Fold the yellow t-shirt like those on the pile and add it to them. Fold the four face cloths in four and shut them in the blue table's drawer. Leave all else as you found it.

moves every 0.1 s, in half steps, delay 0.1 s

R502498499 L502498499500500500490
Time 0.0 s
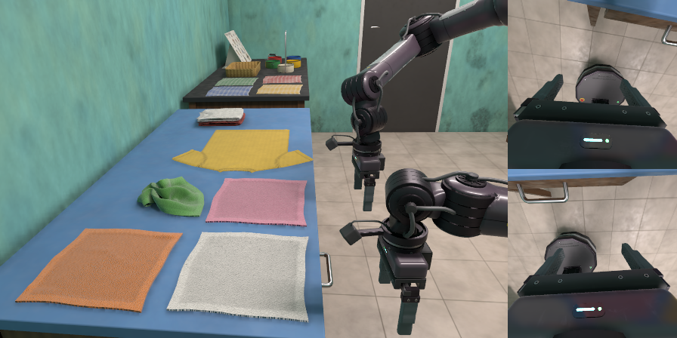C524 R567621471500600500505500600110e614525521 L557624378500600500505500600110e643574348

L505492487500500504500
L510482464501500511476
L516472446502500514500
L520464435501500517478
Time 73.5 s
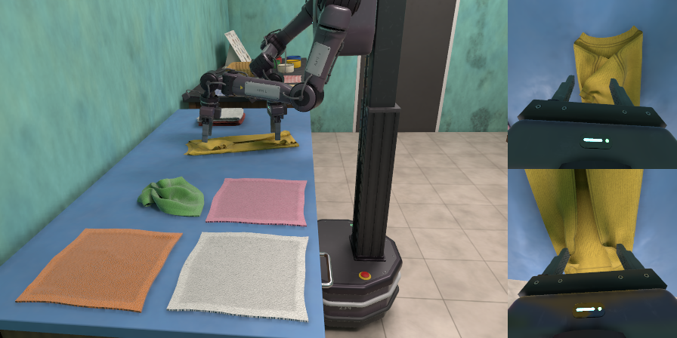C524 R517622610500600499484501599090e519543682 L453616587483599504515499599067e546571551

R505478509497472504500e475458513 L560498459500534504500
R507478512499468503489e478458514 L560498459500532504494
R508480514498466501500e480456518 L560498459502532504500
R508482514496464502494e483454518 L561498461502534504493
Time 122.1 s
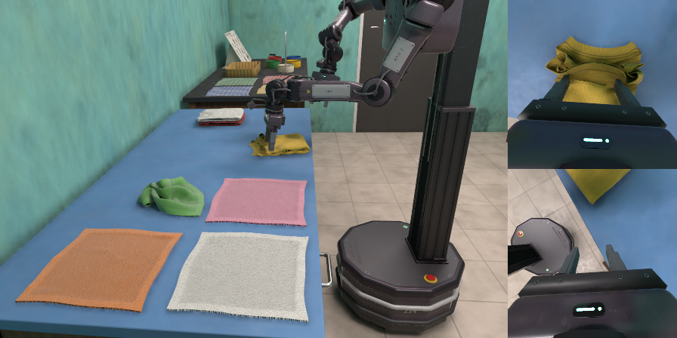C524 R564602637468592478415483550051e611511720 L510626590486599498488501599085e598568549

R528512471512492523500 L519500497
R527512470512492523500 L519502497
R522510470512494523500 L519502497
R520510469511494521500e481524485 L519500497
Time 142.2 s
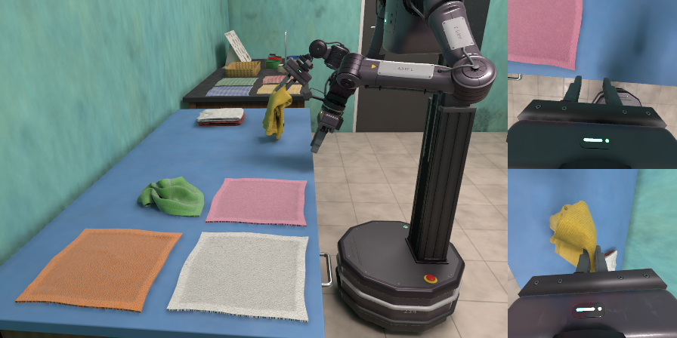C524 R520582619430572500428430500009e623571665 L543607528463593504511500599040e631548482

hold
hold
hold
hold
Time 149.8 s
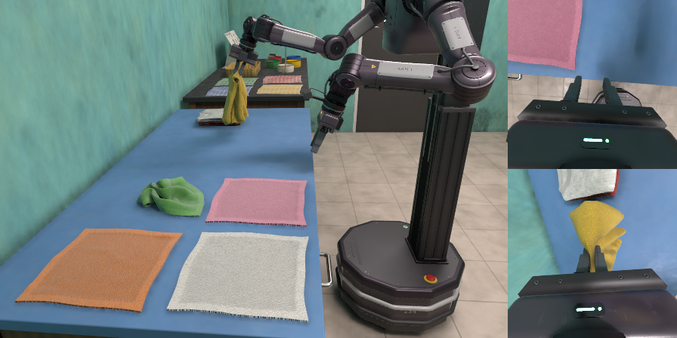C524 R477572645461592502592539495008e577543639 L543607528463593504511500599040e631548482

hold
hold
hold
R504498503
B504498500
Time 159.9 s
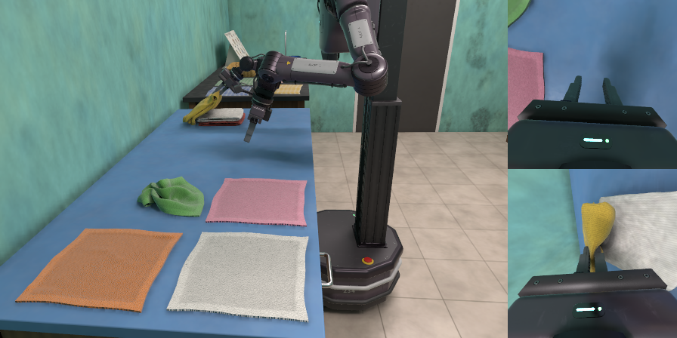C524 R449600694423564502564577498008e580573669 L490607559463593504510500599040e578548512

R531512499499500507500e541502521
R531512499499500507500e538502512
R531512499499500507500e534500500
R529512498499500507500
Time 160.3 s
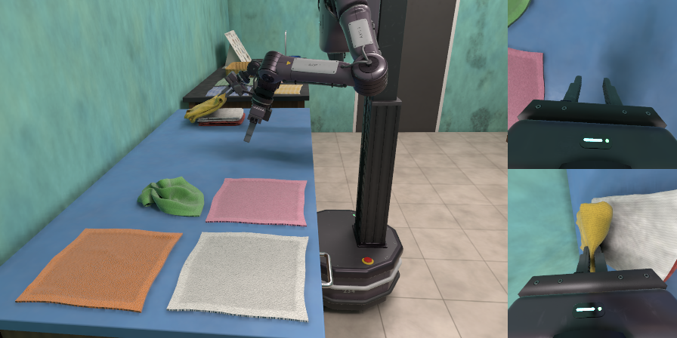C524 R456603693420560502560580498008e589573672 L490607559463593504510500599040e578548513

R518506500
hold
hold
hold
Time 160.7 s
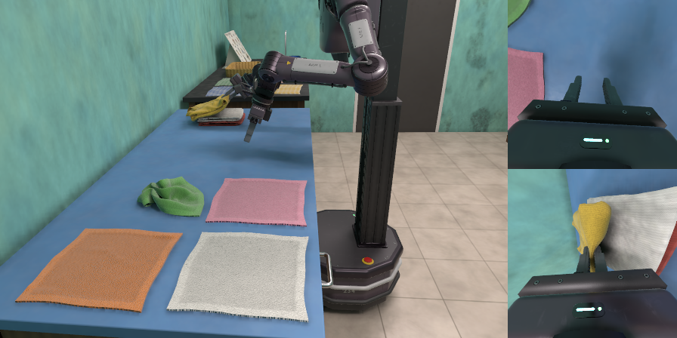C524 R459604693419558502558581498008e591573671 L490607559463593504510500599040e578548513

hold
hold
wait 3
R510506502500500504500
R519512501500500509500
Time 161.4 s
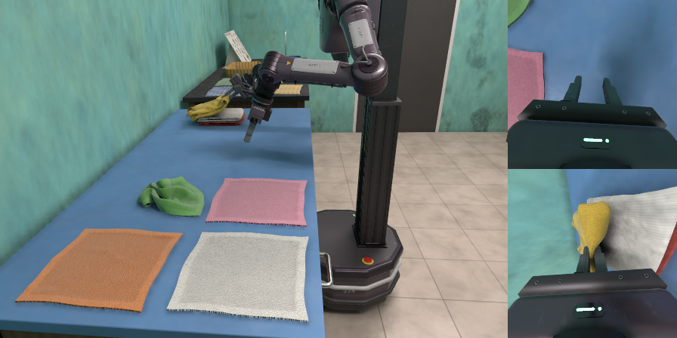C524 R459604693418558502558582498008e592573671 L490607559463593504510500599040e578548513

R525516500501500511500
R522516499499500512500
R522516499499500512500
R521514500502500512500
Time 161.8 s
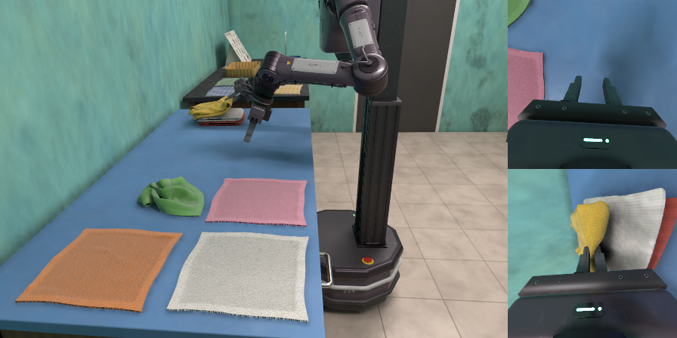C524 R463608693414551502551586498008e598571670 L490607559463593504510500599040e578548513

R521514500502500512500
R522516499499500512500
R523516501499500512500
R522514499499500512500
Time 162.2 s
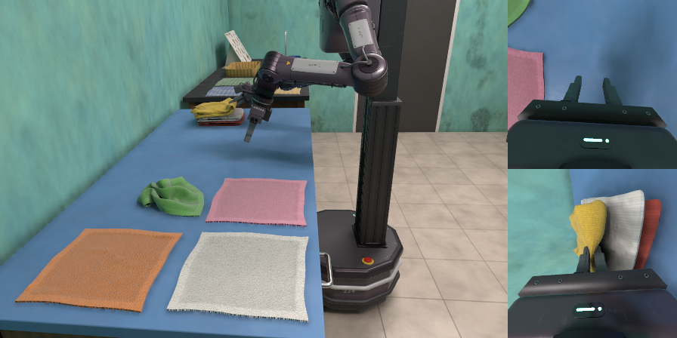C524 R468612692410543502543590499008e603570669 L490607559463593504510500599040e578548513

R522514499499500512500
R521516500500500509500
R514510501501500506500
hold
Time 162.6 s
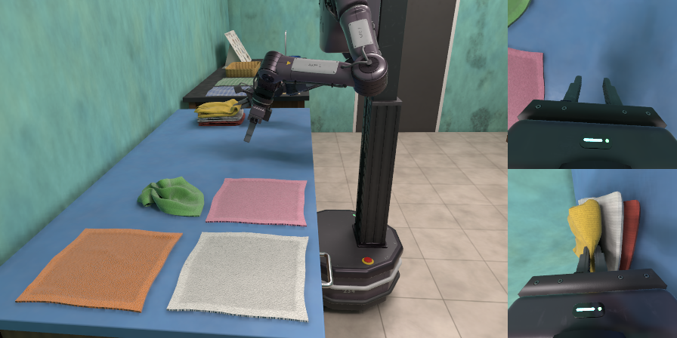C524 R472615692407537503537593499008e606569669 L490607559463593504510500599040e578548513

hold
hold
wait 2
R507500501
R512502501500500500504
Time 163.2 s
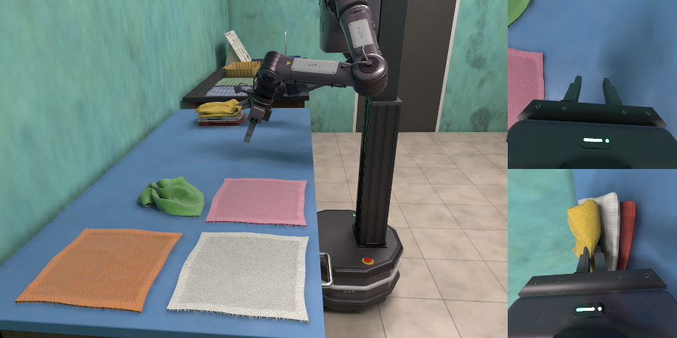C524 R472615692407536503536593499008e607569669 L490607559463593504510500599040e578548513

R510500502
R504494503500500500509
R501492502
R500492500498500501518
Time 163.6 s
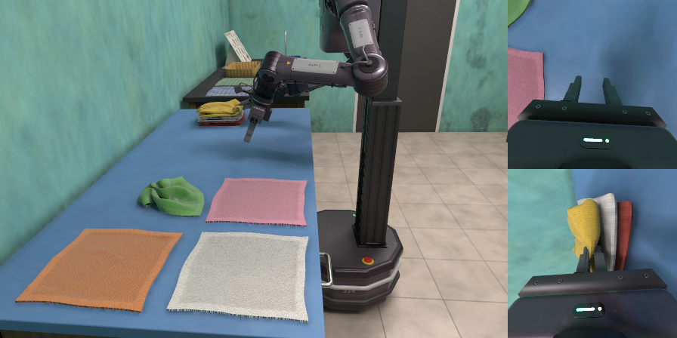C524 R473615692407536503536593500012e608569668 L490607559463593504510500599040e578548513

R500492500
R501492502500500500508
R499492503
R499494503
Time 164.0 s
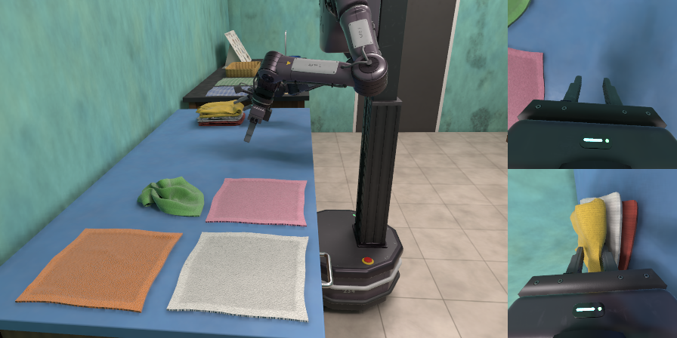C524 R473613692407536503536593499034e608568668 L490607559463593504510500599040e578548513

hold
hold
hold
R503498501
R509498500
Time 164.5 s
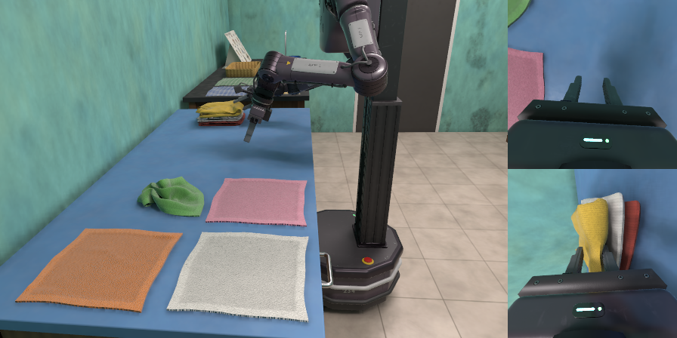C524 R473612692407536503536593499034e608568668 L490607559463593504510500599040e578548513

R518498500
R525496500
R530496500
R531496499
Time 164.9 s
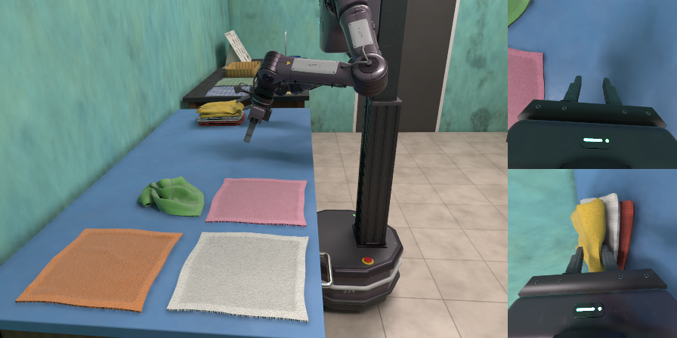C524 R477612692407536503536593499034e612567667 L490607559463593504510500599040e578548513

R534498500e532488513
R534498500e535488527
R534496500e532486517
R531496499
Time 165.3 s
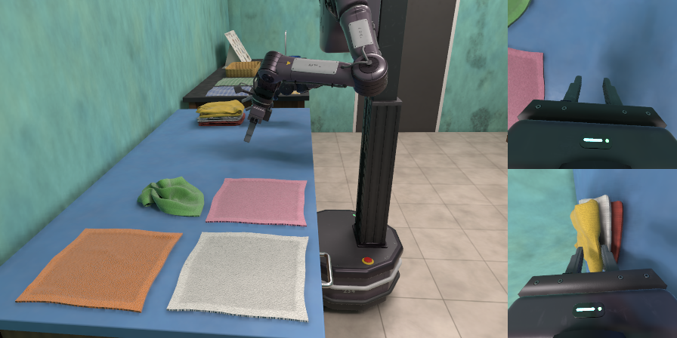C524 R484611691407536503536593499034e619564670 L490607559463593504511500599040e578548513

R530496500
R525498500
R521498500
hold
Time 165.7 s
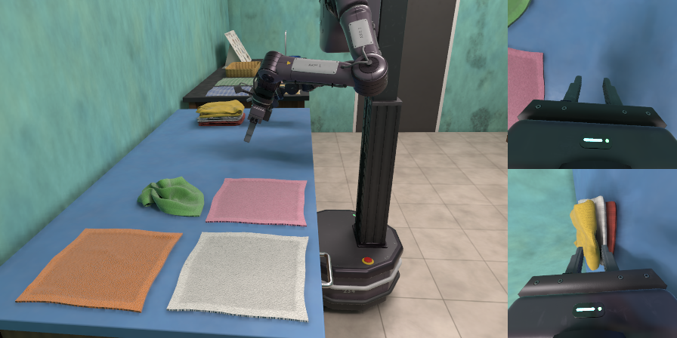C524 R490611691407536503536593499034e623561669 L490607559463593504510500599040e578548513

hold
hold
R503490501
R503480501500498500503
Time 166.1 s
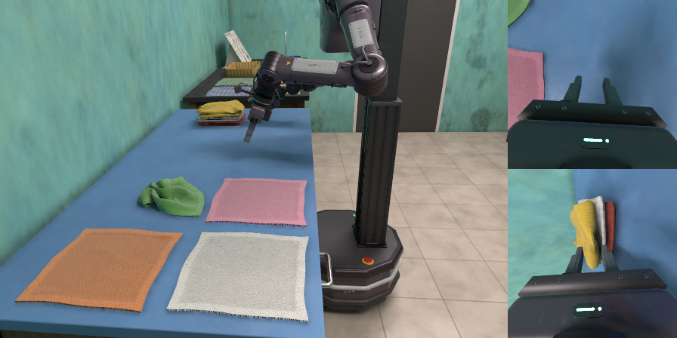C524 R490610691407536503536593499034e624561669 L490607559463593504510500599040e578548513

R498476501504496498500
R496476500509494495505
R493474499513490495500
R488474499517486493507
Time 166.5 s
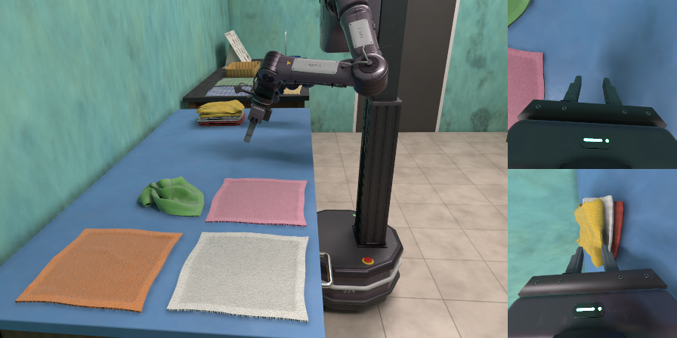C524 R489605691408539500539592507039e624561671 L490607559463593504510500599040e578548513

R484472500519484492500
R479474500520482491500
R477476499520482491500
R472478499519482490505
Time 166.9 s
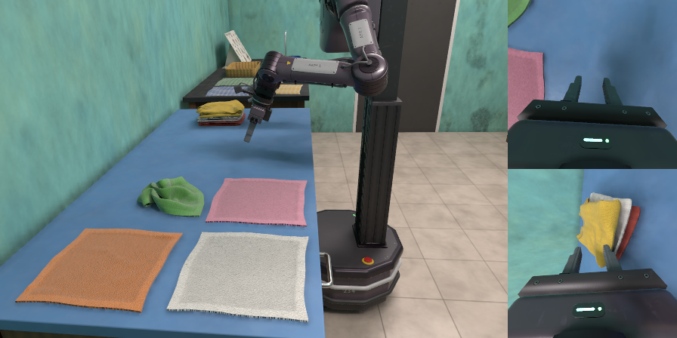C524 R484599690411545495542587526041e621563679 L490607559463593504510500599040e578548513

R468482499521480489500
R465484498524480490500
R465486498524480490500
R463488499524480490505
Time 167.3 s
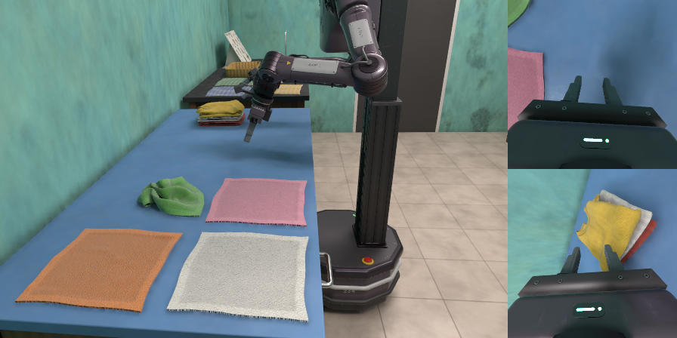C524 R476596690416554490544577547046e612568689 L490607559463593504510500599040e578548513

R462492500526480489500
R462494500526480489500
R460496501526478489500
R460498501526478489505
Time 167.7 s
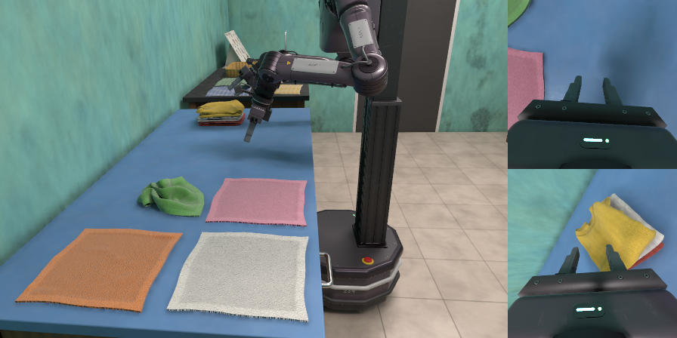C524 R467595690423563489541562568051e598570698 L490607559463593504510500599040e578548513

R460500501523480488500
R462502500523480488503
R462504500526478489500
R462504502526478489500
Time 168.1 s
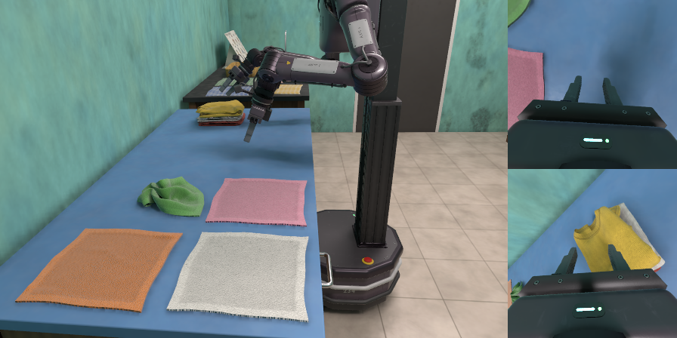C524 R458596690431571490533544584059e582570704 L490607559463593504510500599040e578548513

R463506504524480490500
R462508502522480491504
R464510501522482491500
R467510502522482491500
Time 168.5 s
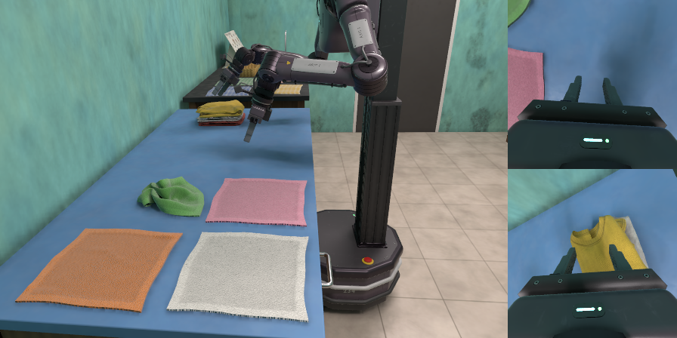C524 R449598690438578494522525594063e568568707 L490607559463593504510500599040e578548512

R470510503521482489500
R471510504519484490504
R472512503519484492500
R475512504519484492500
